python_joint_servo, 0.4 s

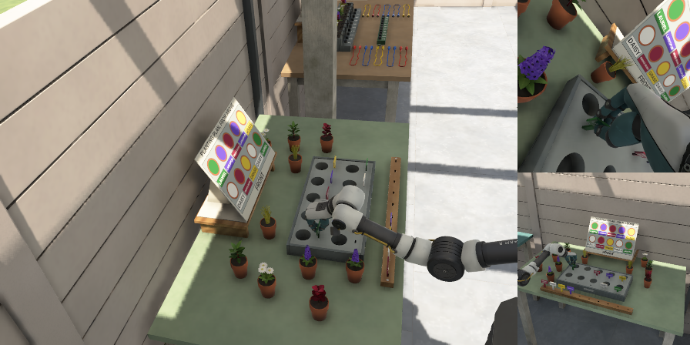R joints 54 0 57 -12 -67 -7, 712 -278 49, 7 -27 -96, 100 4 6, 0, tips 15 38 124, 25 51 125, 5 53 125, -10 43 56, -22 42 50. Torso joints 342. Base. Camera 321 772 1161, 39 -69 -61, -90 -43 -9
arm.servo_j([0.944, 0.001, 0.991, -0.204, -1.170, -0.122])
arm.gripper.move(0.000)
arm.move_thumb(0.015, 0.038, 0.124)
arm.move_index(0.025, 0.051, 0.125)
arm.move_middle(0.005, 0.053, 0.125)
arm.move_ring(-0.010, 0.043, 0.056)
arm.move_little(-0.022, 0.042, 0.050)
torso.move(0.342)
base.move(0.000, 0.000, 0.000)

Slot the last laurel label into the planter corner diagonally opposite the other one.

arm.servo_j([0.935, 0.001, 0.978, -0.206, -1.147, -0.117])
arm.move_thumb(0.020, 0.060, 0.115)
arm.move_index(0.020, 0.037, 0.119)
arm.move_middle(0.005, 0.043, 0.120)
arm.move_ring(-0.011, 0.043, 0.056)
